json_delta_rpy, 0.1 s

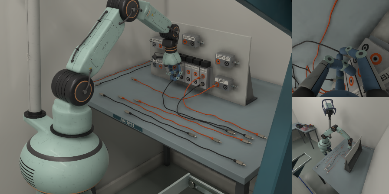R 578 75 68, 9 -1 -100, 99 -8 9, 14, tips 0 28 101, 10 1 143, -8 2 143. Base. Camera -644 -1115 778, 59 68 -43, 74 -67 -4

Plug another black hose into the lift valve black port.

{"arm": {"position": {"x": 2.0, "y": -1.1, "z": -0.3}, "grip": 0.00, "thumb": {"thumb_x": 0.0, "thumb_y": 0.2, "thumb_z": 1.4}}}
